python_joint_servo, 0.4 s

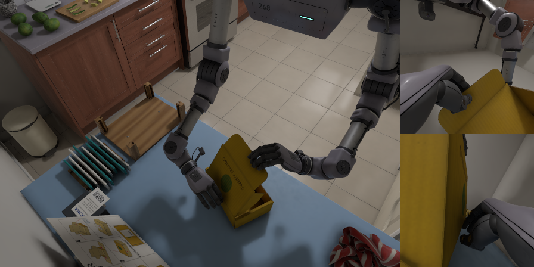R joints 14 -4 54 79 -68 -101, 434 10 64, 8 63 -77, 31 72 62, 12, tips 15 33 125, 22 59 125, 5 60 126, -12 61 121, -31 62 110. L joints -24 12 99 133 -62 -131, 327 77 235, 65 -70 -30, -5 36 -93, 0, tips 16 -48 120, 22 -62 126, 5 -57 124, -11 -55 122, -30 -56 109. Torso joints 736. Base. Camera 781 255 963, -48 -41 -78, -59 80 -6
right.servo_j([0.237, -0.071, 0.939, 1.373, -1.194, -1.757])
right.gripper.move(0.012)
right.move_thumb(0.015, 0.033, 0.125)
right.move_index(0.022, 0.059, 0.125)
right.move_middle(0.005, 0.060, 0.126)
right.move_ring(-0.012, 0.061, 0.121)
right.move_little(-0.031, 0.062, 0.110)
left.servo_j([-0.419, 0.214, 1.736, 2.313, -1.077, -2.288])
left.gripper.move(0.000)
left.move_thumb(0.016, -0.048, 0.120)
left.move_index(0.022, -0.062, 0.126)
left.move_middle(0.005, -0.057, 0.124)
left.move_ring(-0.011, -0.055, 0.122)
left.move_little(-0.030, -0.056, 0.109)
torso.move(0.736)
base.move(0.000, 0.000, 0.000)

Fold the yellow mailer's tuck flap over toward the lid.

right.servo_j([0.235, -0.072, 0.943, 1.371, -1.195, -1.755])
right.gripper.move(0.013)
right.move_index(0.022, 0.062, 0.126)
right.move_middle(0.005, 0.061, 0.125)
right.move_ring(-0.012, 0.062, 0.122)
left.servo_j([-0.294, 0.163, 1.456, 2.383, -1.279, -2.491])
left.move_thumb(0.016, -0.064, 0.112)
left.move_index(0.020, -0.037, 0.116)
left.move_middle(0.005, -0.051, 0.121)
left.move_ring(-0.012, -0.054, 0.122)
